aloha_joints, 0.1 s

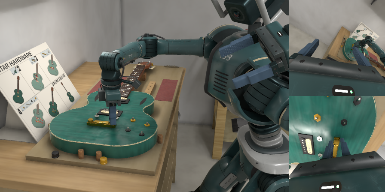R joints 88 13 -85 84 -93 94 -121, 474 -2 102, 0 0 -100, -20 98 0, 24. L joints 116 119 -26 139 128 -94 -134, 180 348 411, 89 -7 -46, 5 -97 24, 110. Torso joints 385. Base. Camera 357 994 616, 1 -92 -39, -100 -1 1
[2.028, 2.069, -0.452, 2.423, 2.233, -1.645, -2.340, 1.00, 1.527, 0.226, -1.481, 1.466, -1.622, 1.642, -2.106, 0.21, 0.385, 0.000, 0.000, 0.000]

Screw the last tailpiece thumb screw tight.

[2.028, 2.069, -0.452, 2.423, 2.233, -1.645, -2.340, 1.00, 1.533, 0.226, -1.488, 1.465, -1.615, 1.637, -2.569, 0.21, 0.385, 0.000, 0.000, 0.000]
